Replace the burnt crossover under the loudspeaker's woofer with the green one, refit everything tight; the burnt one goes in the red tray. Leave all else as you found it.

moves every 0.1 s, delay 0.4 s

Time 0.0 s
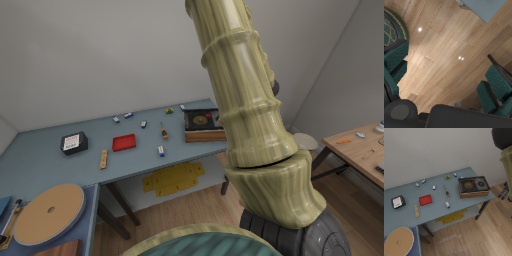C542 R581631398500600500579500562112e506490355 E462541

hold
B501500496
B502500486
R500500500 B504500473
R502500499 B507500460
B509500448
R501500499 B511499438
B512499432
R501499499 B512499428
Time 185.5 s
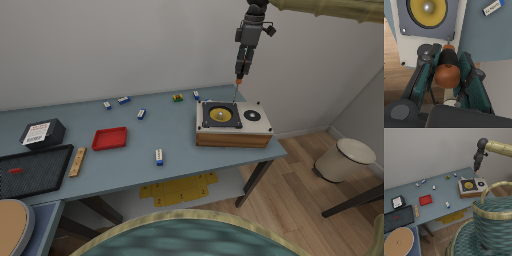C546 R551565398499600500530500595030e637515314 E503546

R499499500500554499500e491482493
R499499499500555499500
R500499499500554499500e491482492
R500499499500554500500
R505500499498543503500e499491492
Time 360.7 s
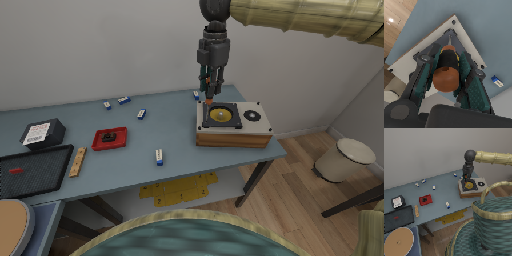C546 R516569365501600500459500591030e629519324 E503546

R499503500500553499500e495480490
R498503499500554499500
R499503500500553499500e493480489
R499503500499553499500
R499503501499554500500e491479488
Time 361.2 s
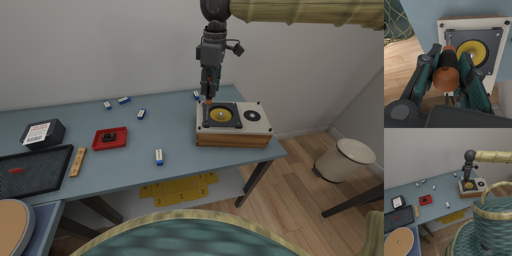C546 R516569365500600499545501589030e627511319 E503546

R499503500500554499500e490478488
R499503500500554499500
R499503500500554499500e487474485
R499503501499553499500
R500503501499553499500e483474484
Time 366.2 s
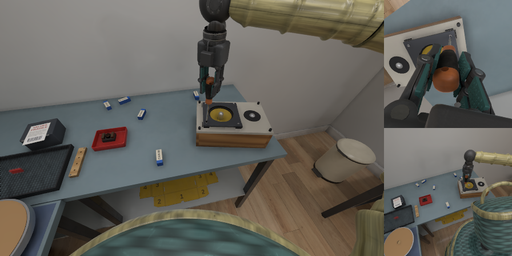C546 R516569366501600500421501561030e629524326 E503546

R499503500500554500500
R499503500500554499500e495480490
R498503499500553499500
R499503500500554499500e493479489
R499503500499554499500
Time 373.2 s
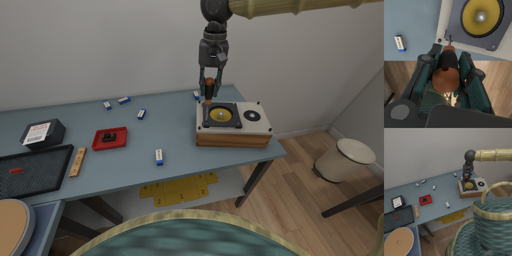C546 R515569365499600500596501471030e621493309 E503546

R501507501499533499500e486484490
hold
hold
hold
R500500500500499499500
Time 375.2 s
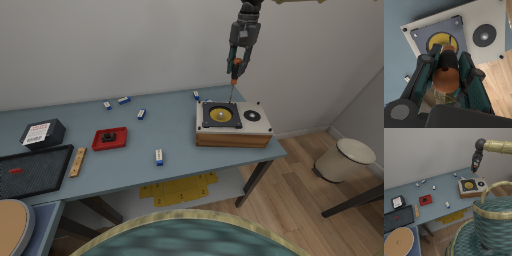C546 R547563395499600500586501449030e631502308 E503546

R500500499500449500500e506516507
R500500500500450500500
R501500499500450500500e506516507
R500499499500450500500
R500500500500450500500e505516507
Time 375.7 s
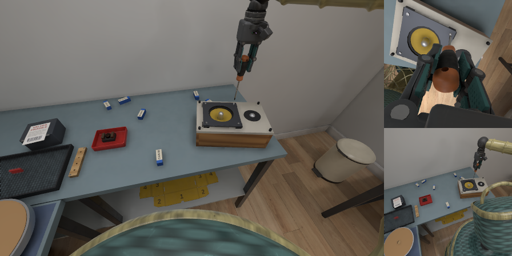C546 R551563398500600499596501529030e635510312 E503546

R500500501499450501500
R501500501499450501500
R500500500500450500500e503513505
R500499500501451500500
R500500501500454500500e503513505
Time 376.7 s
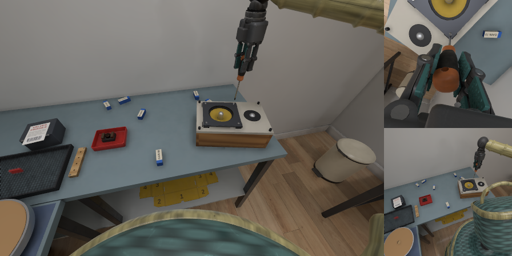C546 R552563398501600500448501586030e639524318 E503546

hold
R499506500
R499512500
R499514500
R500511500
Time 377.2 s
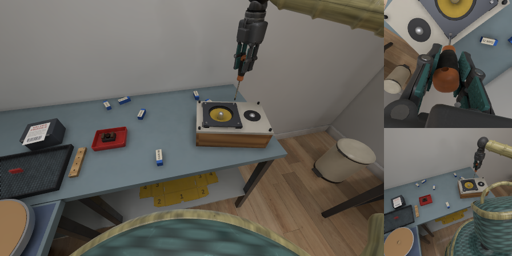C546 R552563398501600500445501584030e639524318 E503546

R500506499
hold
hold
hold
R499504500499521500500e500499500
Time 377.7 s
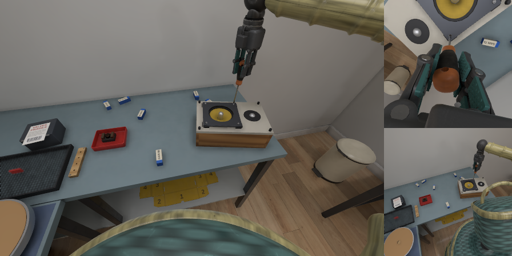C546 R551568398501600500445501584030e639525318 E503546

R499504500499543500500e499494498
R499504500500551500500e498490496
R499504500500552500500e498489495
R499504500500553500500e497489495
R499504500500553500500e496487495
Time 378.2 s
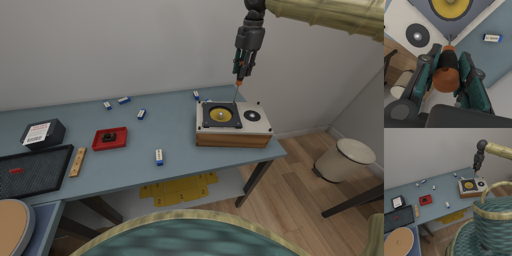C546 R551568398501600500473501596030e639524318 E503546

R498504500500552500500e496487495
R498504500500552500500e495487496
R498504500499553500500e495487496
R499504501499553500500e495487495
R499504501500552500500e494486495
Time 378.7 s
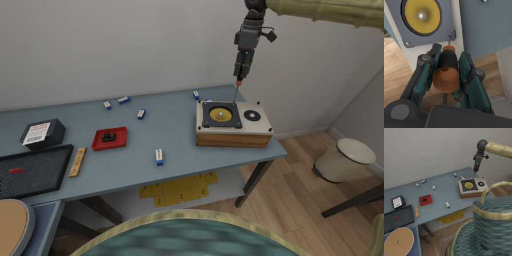C546 R551568398500600499557500582030e638518315 E503546

R499504501500552500500e494486494
R499504501500552500500e493485494
R499504501500552500500e492484494
R499504501500553500500e491483494
R499504501500553500500e490482493
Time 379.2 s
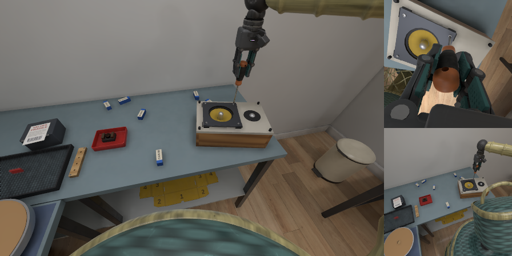C546 R551568398499600499600501499030e635510312 E503546

R499504501500552500500e488481493
R500503501500549499500e488482494
R500500501500531500500
R499496501500508500500
R499495500500480500500
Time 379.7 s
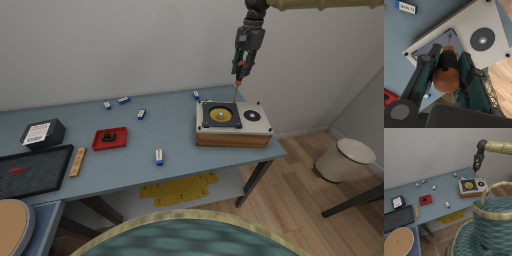C546 R550568398499600500547501412030e629499308 E503546

R499497499500459500500e509515506
R500499499500450500500
R500501500500448500500e511521509
R499500499500447500500
R500500499500447500500e510519508
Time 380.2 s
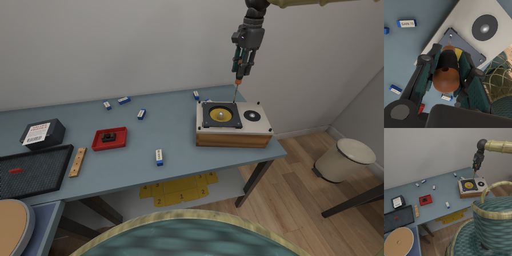C546 R550567398499600500543501410030e628496307 E503546

R500499499500448501500
R501500499500448501500e508518507
R500500499500447500500
R500500499500447500500e505516507
R500499500500448500500
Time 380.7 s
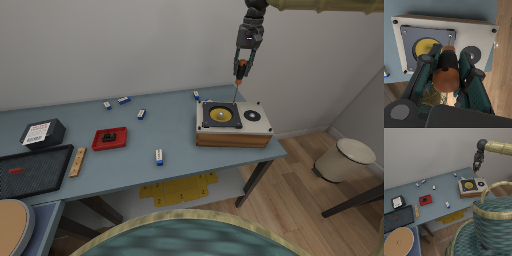C546 R551567398499600499600501495030e634509311 E503546

R501500500500448500500e505516507
R501500500500448500500
R500500500500447500500e504515506
R500499500500447500500
R500500501500448500500e503514505
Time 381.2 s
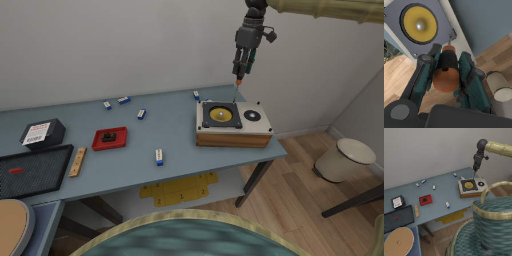C546 R551567398500600499567501574030e637515314 E503546

R500500501500448501500
R500500501500448501500e503514505
R500499501500447500500
R499500501500447500500e501512506
R499500500500447500500
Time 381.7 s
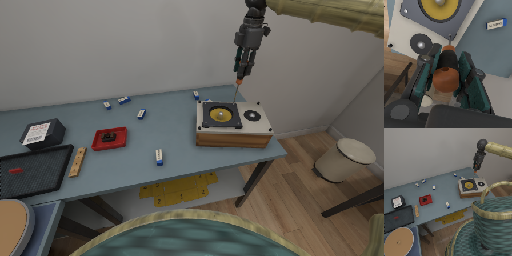C546 R551567398501600500465500594030e639524318 E503546

R499500500500448500500e502513505
R499499500500448500500
R498500501500451500500e500511505
R498504501500469500500
R499507500500489500500
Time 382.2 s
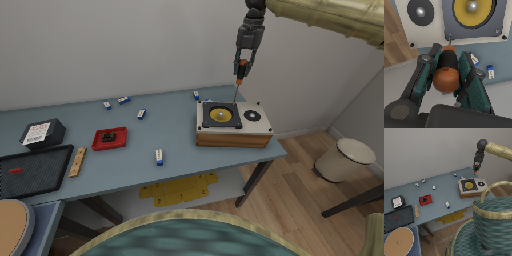C546 R551567399501600501405501532030e640529320 E503546

R500505499
hold
hold
hold
R500504500499522500500
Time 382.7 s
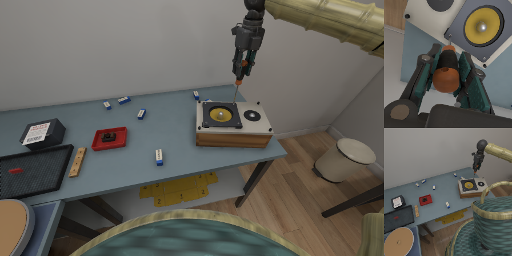C546 R551568399501600502403501475030e641534321 E503546

R500504500499544500500e499493498
R499504499499553500500e499493498
R499504499499554500500e499492497
R499504499500554500500e499490496
R499504499500554500500e499490496
R499504500500554500500e499491496
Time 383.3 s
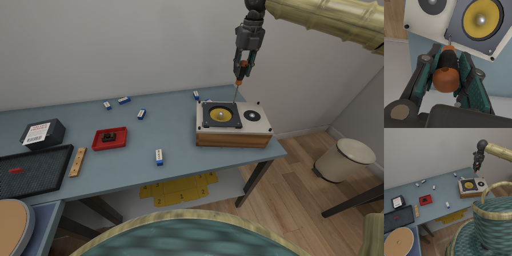C546 R551568399501600501401501516030e640531321 E503546

R499504500500554500500e499490495
R499504500500554500500e499488494
R499504500500554500500e499488494
R499504500500553500500e498489495
R499504500500553500500e498488494
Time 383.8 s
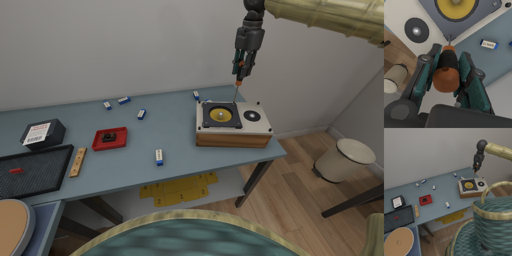C546 R551568398502600500450501587030e639527319 E503546

R499504500500554500500e497487494
R499504500500554500500e497487494
R499504500500554500500e496487495
R498504500500554500500e495486495
R498504500499553500500e494486495
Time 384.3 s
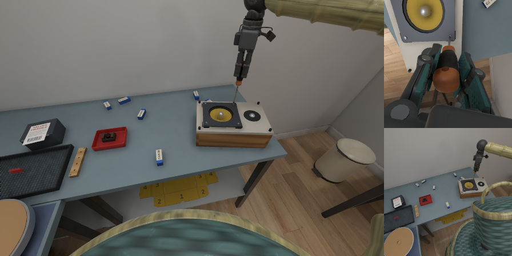C546 R551568398500600499554501584030e637518315 E503546

R499504501499554500500e494485494
R499504501500554500500e494485494
R499504500500554500500e494484493
R499504500500554500500e492483493
R499504501500554500500e491483492
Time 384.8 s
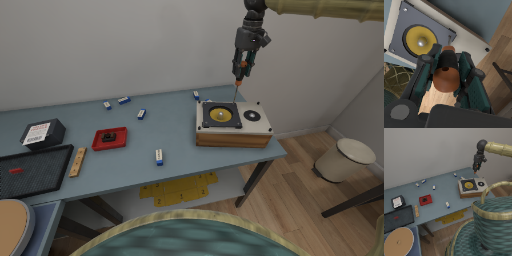C546 R551568398500600500599500512030e635511313 E503546

R499504501500553500500e490482493
R500503501500550500500e489482493
R500500501500533500500
R500496501500509500500
R499495500500481500500e505507503
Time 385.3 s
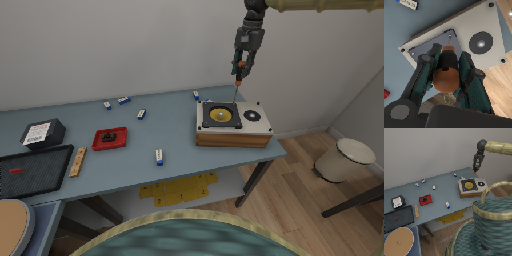C546 R550568398499600500556501417030e630500309 E503546

R499497499500459500500e511516506
R500500499500449501500
R500500500500448501500e511519507
R499499499500448500500
R500500498500447500500e508518508
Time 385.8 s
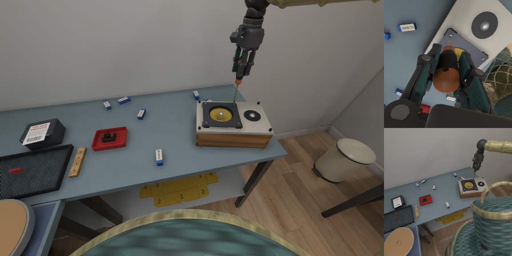C546 R550567399499600500534500406030e629498307 E503546

R500500499500448501500
R501500500500448501500e508518507
R500499499500447500500
R500500499500448500500e505516507
R500500499500447500500
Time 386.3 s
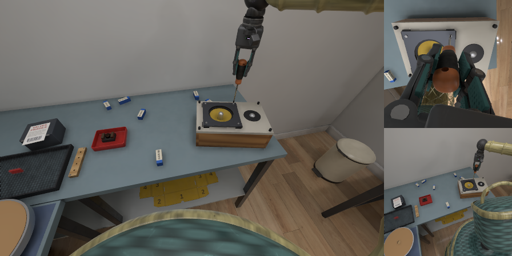C546 R550567398499600499599501485030e635510312 E503546

R501500500500447500500e505516506
R501499500500447500500
R500500500500448501500e504515506
R499499501500448501500
R500501501500447500500e503514506
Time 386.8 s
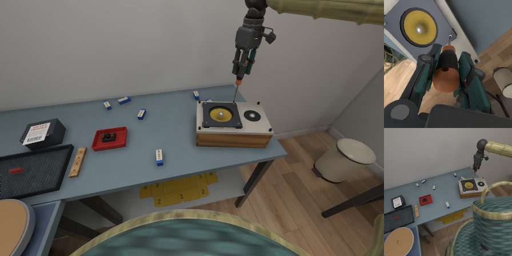C546 R551567398500600499574501567030e637516315 E503546

R500500501500447500500
R500500500500448500500e502513505
R500499500500448501500
R500500501500448500500e502513505
R499499501500447500500
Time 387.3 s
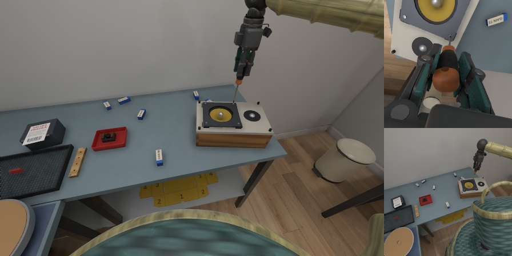C546 R551568398501600499474501597030e639525318 E503546

R498500501500447500500e501512505
R499499500500447501500
R499501500500451501500e501511504
R499504500500469500500
R499507500
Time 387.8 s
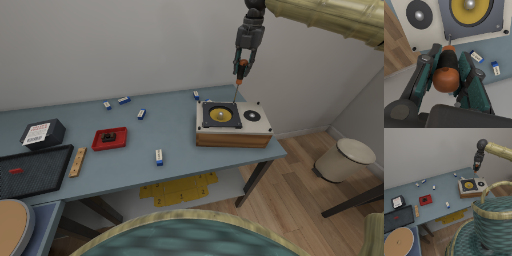C546 R551567399501600500405501532030e640532321 E503546

R499504500
R499503500500500500500
hold
hold
R500503500500522500500e501499499
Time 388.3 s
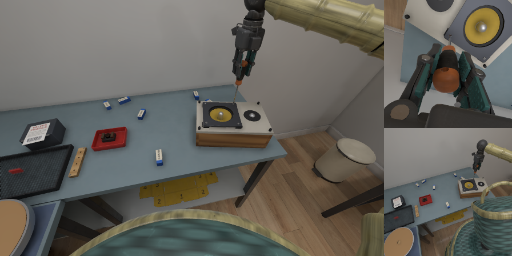C546 R551568399501600501403501475030e641535322 E503546

R500503499500545500500
R500503499500553500500e500491496
R500503499500553500500
R499504499500553500500e499491496
R499504499500554500500e499491496
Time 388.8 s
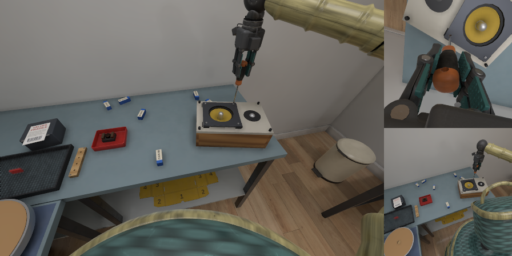C546 R551569399501600501401501487030e641535322 E503546

R499504499500554500500e498490496
R499504500499554500500e498490496
R499504500500554500500e498490496
R499504500500554500500e498489496
R499504499500554500500e498488495
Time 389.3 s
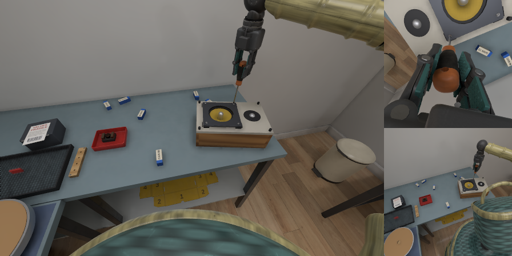C546 R551568398501600501434500575030e640529319 E503546

R499504500500554500500e498488495
R499504500500554500500e497488495
R499504500499554500500e496487495
R499504500499554500500e496487495
R498504500499554500500e495486495
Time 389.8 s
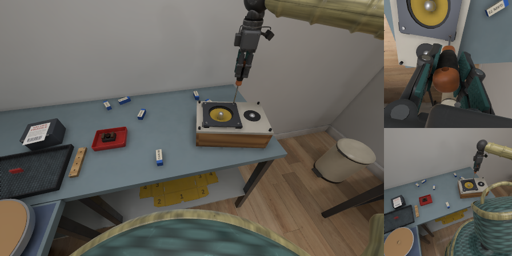C546 R551568398501600500526500596030e639522317 E503546

R498504500499554499500e494485495
R499504500499554500500e494486495
R499504500499554500500e495485493
R499504500500554500500e493485494
R499504501499554500500e492484494
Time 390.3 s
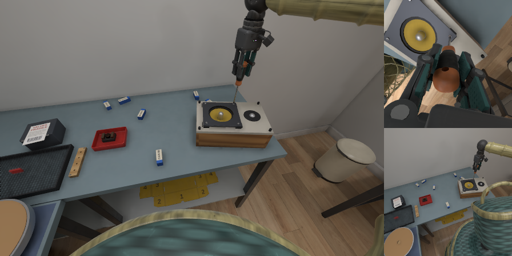C546 R551569398500600500598500521030e636513313 E503546

R499504501499553500500e491483494
R500504501500554500500e490482493
R500503501500551500500e490483493
R500499501500532500500
R499496501500508499500
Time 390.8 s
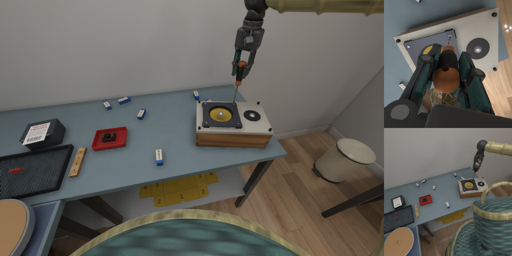C546 R550568398499600500571501430030e632503310 E503546

R499495500500481500500
R499497499500459500500e509515506
R500499499500449500500
R501501499500448500500e511520508
R499500498500448501500
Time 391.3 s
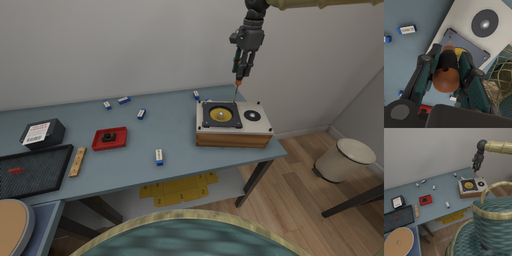C546 R550568398499600500524501403030e629498307 E503546

R500500499500448501500e508518508
R500500499500447500500e507518508
R500500500500447500500
R500500499500448500500e505516507
R501499499500448500500
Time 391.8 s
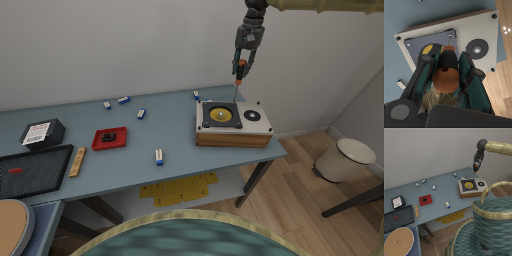C546 R550567398499600500590501457030e634507311 E503546

R501500500500447500500e505515506
R500500500500447500500
R500500500500447500500e504515506
R500499500500447500500
R500500500500447500500e503514506
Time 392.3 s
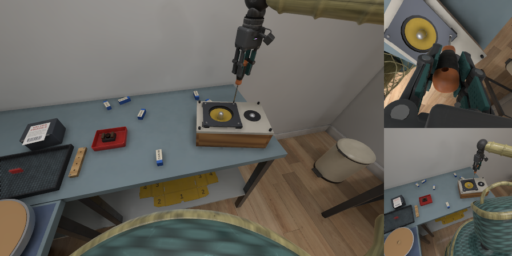C546 R551567398500600499586501552030e637516314 E503546

R500500501500448500500
R500500501499448501500e503514505
R500499501500447501500
R500500501500447500500e503513504
R500499500500448500500
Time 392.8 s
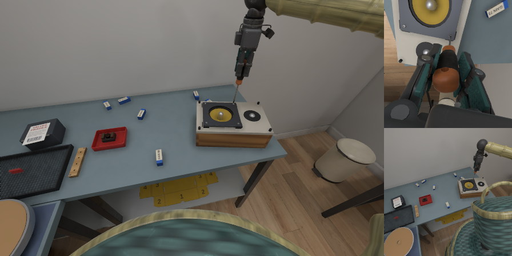C546 R551567398501600500503500600030e639523317 E503546

R499500501500448500500e501512505
R499499501500447500500
R499500500500447500500e501512505
R498500500500451501500
R499504500500470501500
